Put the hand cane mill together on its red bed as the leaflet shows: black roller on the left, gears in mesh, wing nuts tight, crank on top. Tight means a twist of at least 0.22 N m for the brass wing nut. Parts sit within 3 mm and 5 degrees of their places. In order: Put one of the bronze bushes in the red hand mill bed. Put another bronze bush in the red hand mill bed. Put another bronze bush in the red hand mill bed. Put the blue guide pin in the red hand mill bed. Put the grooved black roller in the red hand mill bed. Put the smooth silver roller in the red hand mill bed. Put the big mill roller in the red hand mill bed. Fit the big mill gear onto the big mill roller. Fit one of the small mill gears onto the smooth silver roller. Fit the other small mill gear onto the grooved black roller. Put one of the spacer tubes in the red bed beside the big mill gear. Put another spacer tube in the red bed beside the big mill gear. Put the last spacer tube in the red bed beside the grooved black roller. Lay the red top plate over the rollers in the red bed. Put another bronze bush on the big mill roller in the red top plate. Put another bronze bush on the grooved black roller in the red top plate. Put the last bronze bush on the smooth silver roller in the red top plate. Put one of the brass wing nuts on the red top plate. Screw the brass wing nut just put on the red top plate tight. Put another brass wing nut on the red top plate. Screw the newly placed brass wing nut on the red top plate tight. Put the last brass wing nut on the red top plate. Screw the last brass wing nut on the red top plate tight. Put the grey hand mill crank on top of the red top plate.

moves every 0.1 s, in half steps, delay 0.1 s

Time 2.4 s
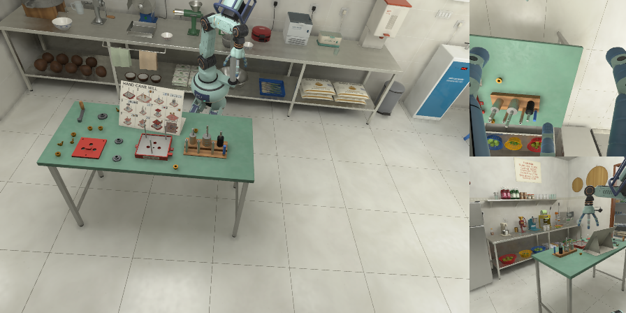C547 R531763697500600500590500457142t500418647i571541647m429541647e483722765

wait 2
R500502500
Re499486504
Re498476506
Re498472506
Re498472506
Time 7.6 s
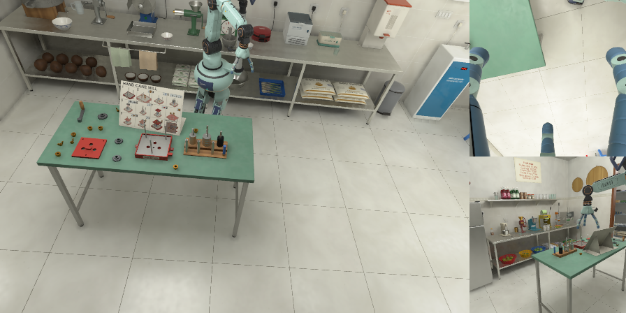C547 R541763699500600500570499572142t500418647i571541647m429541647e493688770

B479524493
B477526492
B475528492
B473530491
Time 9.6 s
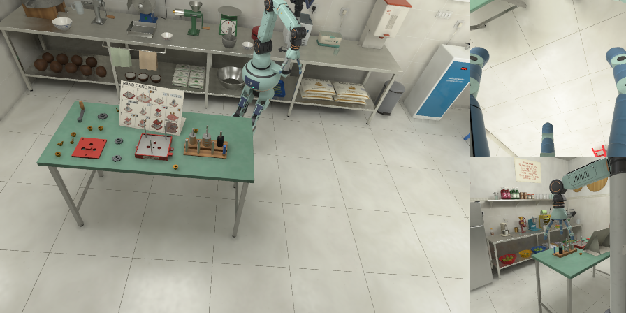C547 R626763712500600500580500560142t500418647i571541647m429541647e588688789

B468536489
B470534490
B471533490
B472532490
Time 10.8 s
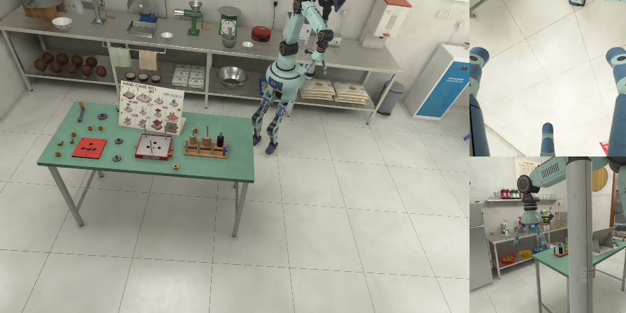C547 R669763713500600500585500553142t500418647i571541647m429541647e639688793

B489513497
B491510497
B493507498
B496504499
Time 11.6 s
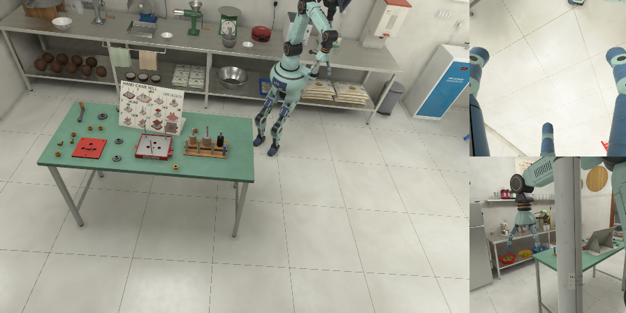C547 R675763713500600500585500552142t500418647i571541647m429541647e648688793

hold
hold
B500501500
B501502499
B501503499
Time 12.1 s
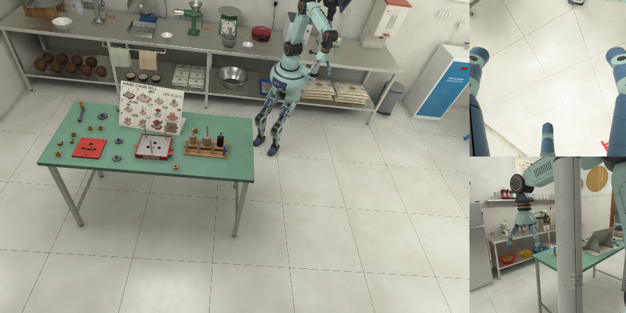C547 R675763713500600500585500552142t500418647i571541647m429541647e648688793

B502504499
B502505498
B502506498
B502508497
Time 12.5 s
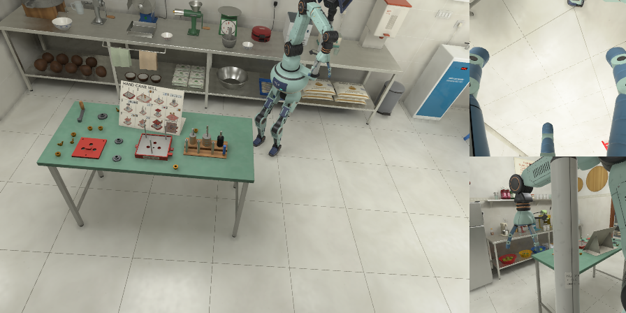C547 R676763711500600500586500552142t500418647i571541647m429541647e649688791

B503509497
B503509497
B504510497
B504511496
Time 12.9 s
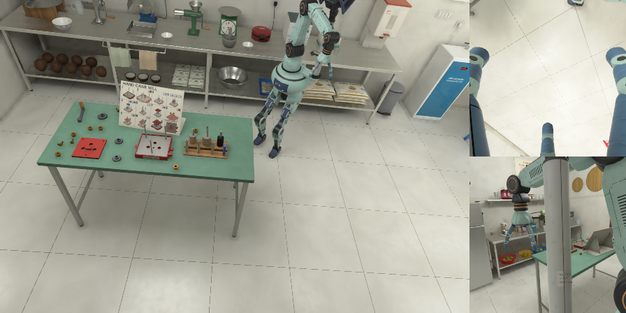C547 R677763707500600500586500551142t500418647i571541647m429541647e650688788

B504512496
B504514495
B505515495
B506515495
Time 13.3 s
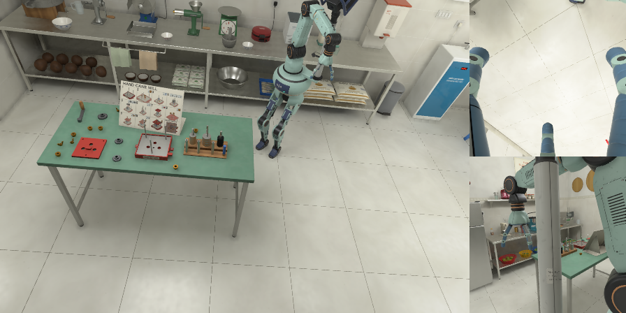C547 R678763702500600500587500550142t500418647i571541647m429541647e653688783

B506516495
B506517494
B506518494
B506519493
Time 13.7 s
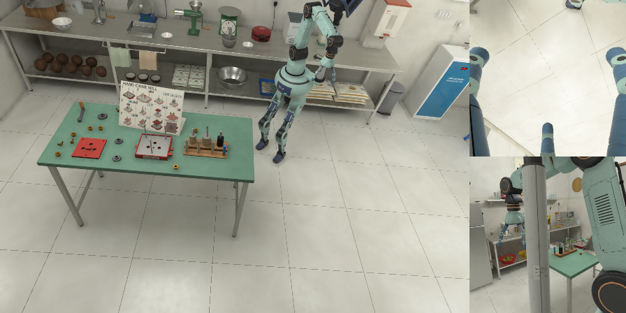C547 R680763695500600500588500548142t500418647i571541647m429541647e656688776

B507521493
B508521493
B508522493
B508523492
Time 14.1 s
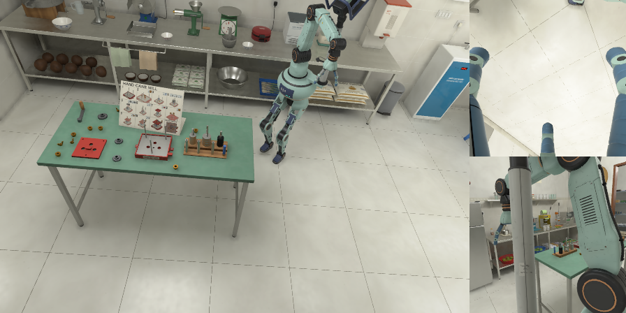C547 R683763686500600500589500546142t500418647i571541647m429541647e660688768

B508524492
B508524492
B509525491
B509526491
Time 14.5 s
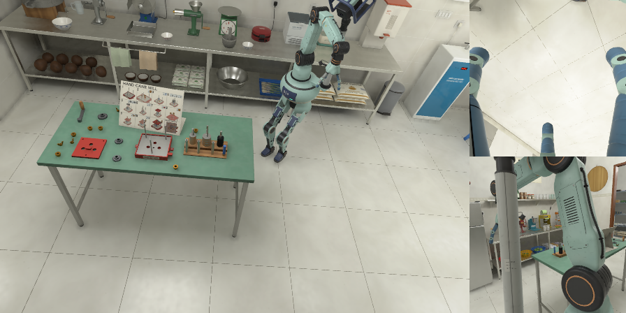C547 R685763676500600500590500544142t500418647i571541647m429541647e664688758

B509527491
B510527491
B510528490
B510529490
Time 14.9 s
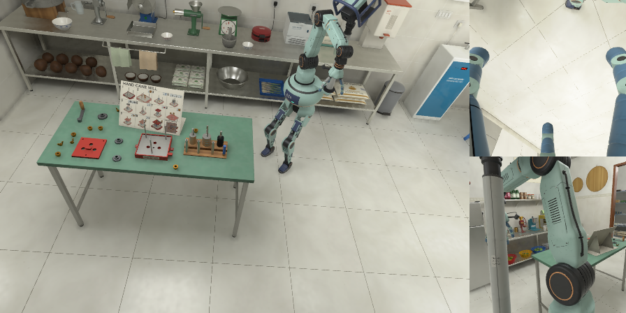C547 R687763664500600500591500542142t500418647i571541647m429541647e669688747

B510530490
B511531490
B511532489
B511532489
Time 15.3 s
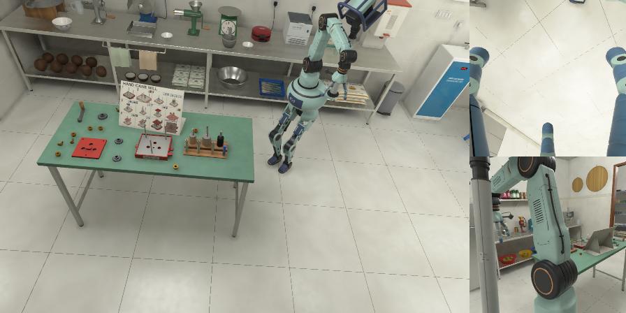C547 R689763650500600500592500539142t500418647i571541647m429541647e674688734

B512532489
B512532489
B512534488
B512535488
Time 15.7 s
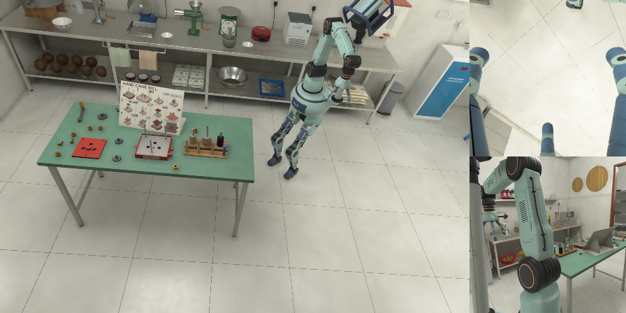C547 R691763636500600500593500536142t500418647i571541647m429541647e678688720

B512535488
B512535488
B513536488
B513536488
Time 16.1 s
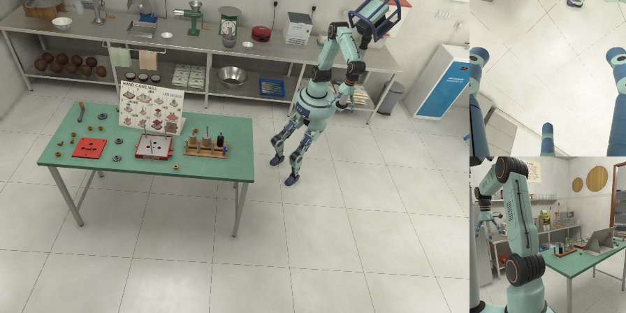C547 R692763620500600500595500532142t500418647i571541647m429541647e683688704

B513537488
B513537487
B513538487
B514538487
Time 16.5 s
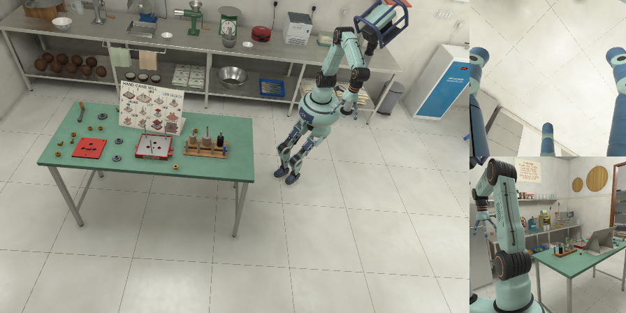C547 R693763603500600500596500528142t500418647i571541647m429541647e687688688

B514538487
B514539487
B513540487
B514540486
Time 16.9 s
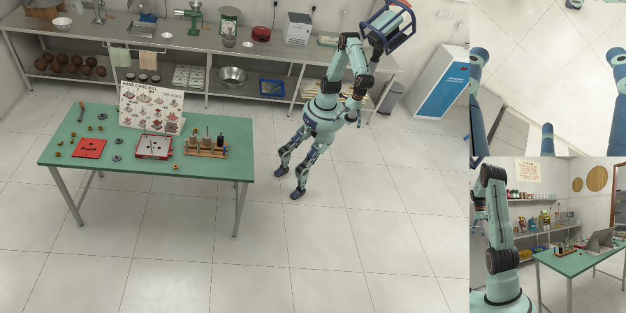C547 R693763585500600500597500524142t500418647i571541647m429541647e691688670

B514540486
B514540486
B514540486
B515540486
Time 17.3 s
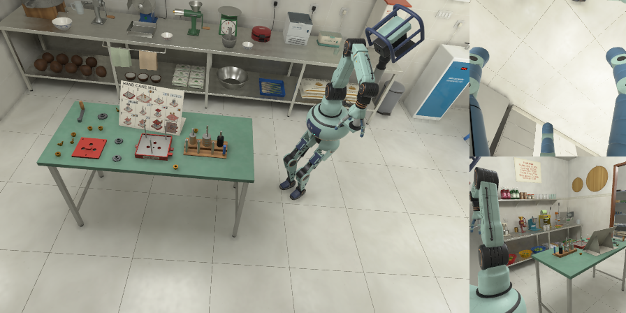C547 R693763567500600500598500520142t500418647i571541647m429541647e694688652

B515540487
B514541487
B514541486
B514541486
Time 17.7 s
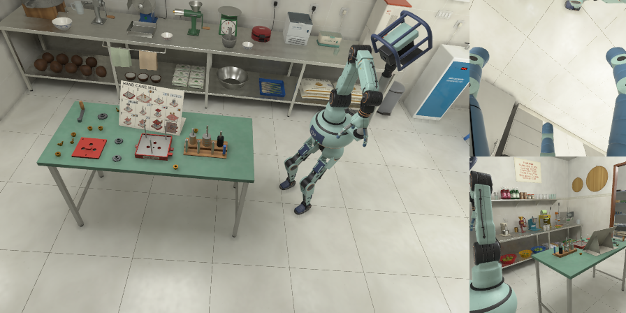C547 R692763549501600500599499516142t500418647i571541647m429541647e696688634

B515541486
B515541486
B515541486
B514540486
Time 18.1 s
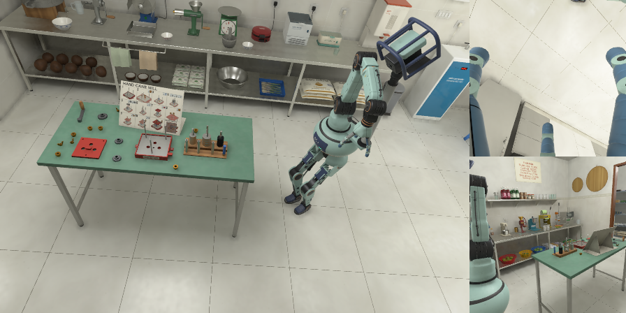C547 R690763530500600500599500512142t500418647i571541647m429541647e698688615

B514540486
B514541486
B514541486
B515541486
